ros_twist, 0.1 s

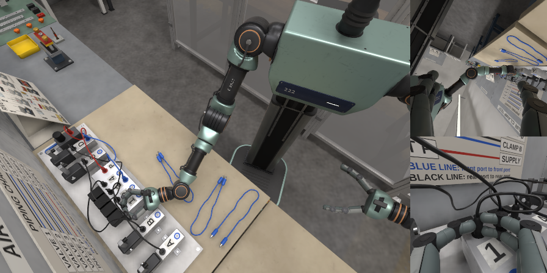R 623 -500 894, 64 -77 -5, -77 -64 2, 6, tips 0 -13 130, 12 11 132, -12 11 131. L 301 189 1058, -23 -91 -35, 93 -10 -36, 126, tips 0 75 145, 12 -74 147, -12 -74 147. Base. Camera 694 -143 1780, -48 -18 -86, -39 92 2

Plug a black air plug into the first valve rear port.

right_twist: {linear: {x: 0.000, y: 0.000, z: 0.000}, angular: {x: 0.00, y: 0.00, z: 0.00}}
right_gripper: {position: 0.000}
right_thumb: {thumb_x: 0.000, thumb_y: -0.044, thumb_z: 0.054}
right_index: {index_x: 0.000, index_y: 0.037, index_z: 0.043}
right_middle: {middle_x: 0.000, middle_y: 0.045, middle_z: 0.039}
left_twist: {linear: {x: 0.000, y: 0.000, z: 0.000}, angular: {x: 0.00, y: 0.00, z: 0.00}}
left_gripper: {position: 0.126}
left_thumb: {thumb_x: 0.000, thumb_y: 0.000, thumb_z: 0.000}
left_index: {index_x: 0.000, index_y: 0.000, index_z: 0.000}
left_middle: {middle_x: 0.000, middle_y: 0.000, middle_z: 0.000}
cmd_vel: {linear: {x: 0.000, y: 0.000}, angular: {z: 0.00}}
